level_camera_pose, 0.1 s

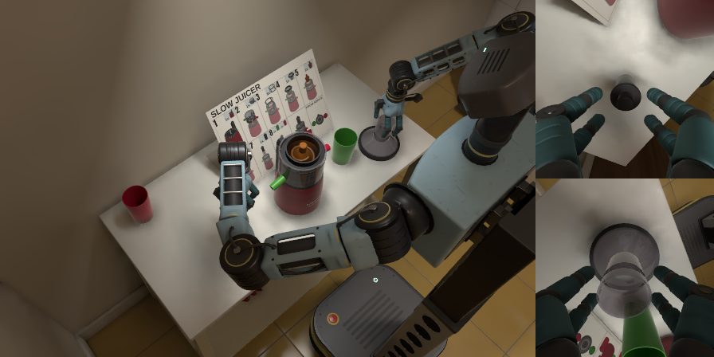R 395 1223 977, 0 100 0, 17 0 -99, 66, tips 19 -42 131, 19 41 131, -19 41 131, -19 -41 131. L -78 1180 667, 0 100 0, 94 0 -35, 50, tips 18 33 131, 19 -33 131, -19 -33 131, -19 33 131. Base. Camera 1337, 1 85 53, 100 -1 0
R599806494500600500517500401066t500500500i500500500m500500500r500500500 L481795417500600500594500465050t500500500i500500500m500500500r500500500 B500500500

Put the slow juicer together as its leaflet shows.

R599806494500600500517500401060t500505500i500495500m500495500r500505500 L480795417500600500594500465049i500500499m500499500
